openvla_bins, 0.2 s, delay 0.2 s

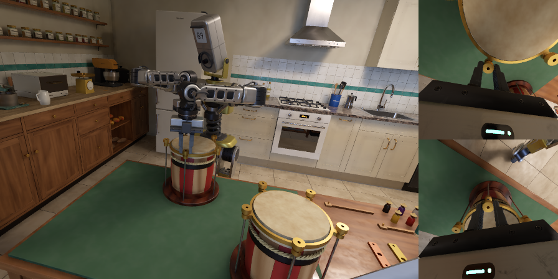R -104 -59 985, -8 93 36, 86 -12 49, 23. L -84 37 794, -8 93 36, 100 6 7, 22. Base. Camera 572, 8 -93 -36

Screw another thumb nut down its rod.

128 130 129 128 128 128 0 128 128 128 122 189 152 0 128 128 128
